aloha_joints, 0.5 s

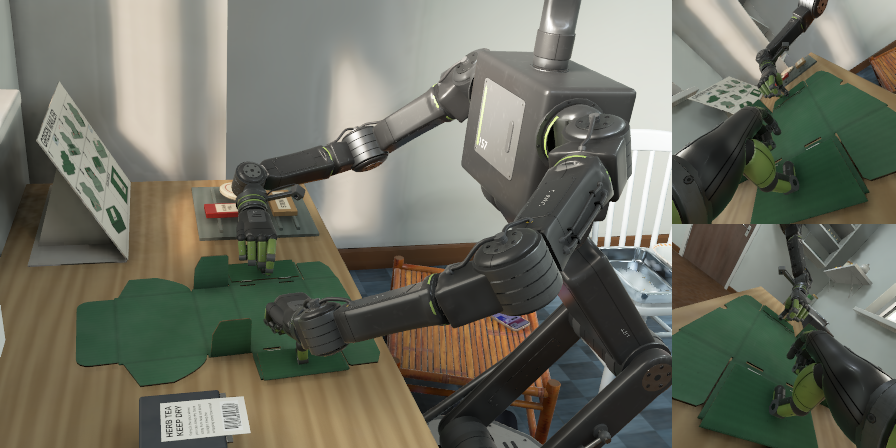R joints 40 31 -45 68 108 -69 -83, 493 -99 18, 0 42 -91, 0 91 42, 29, tips 16 17 107, 16 77 107, 6 44 75, -10 40 66, -21 39 60. L joints 72 46 -108 80 -15 38 73, 478 119 19, 6 -41 -91, -12 90 -41, 29, tips 16 -16 107, 16 -77 108, 6 -44 74, -10 -40 66, -22 -39 60. Torso joints 394. Base. Camera 699 1161 739, -24 -87 -42, -97 23 7
[1.256, 0.796, -1.883, 1.388, -0.255, 0.655, 1.274, 0.30, 0.016, -0.016, 0.107, 0.016, -0.077, 0.108, 0.006, -0.044, 0.074, -0.010, -0.040, 0.066, -0.022, -0.039, 0.060, 0.703, 0.537, -0.778, 1.188, 1.892, -1.204, -1.454, 0.30, 0.016, 0.017, 0.107, 0.016, 0.077, 0.107, 0.006, 0.044, 0.075, -0.010, 0.040, 0.066, -0.021, 0.039, 0.060, 0.394, 0.000, 0.000, 0.000]

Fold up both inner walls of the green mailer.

[1.430, 0.807, -1.986, 1.531, -0.320, 0.557, 1.460, 0.30, 0.017, -0.016, 0.106, 0.016, -0.077, 0.108, 0.006, -0.044, 0.074, -0.010, -0.040, 0.065, -0.021, -0.039, 0.059, 0.745, 0.563, -0.794, 1.317, 1.845, -1.193, -1.293, 0.30, 0.016, 0.015, 0.107, 0.016, 0.077, 0.108, 0.006, 0.044, 0.075, -0.010, 0.040, 0.067, -0.021, 0.039, 0.060, 0.393, 0.000, 0.000, 0.000]
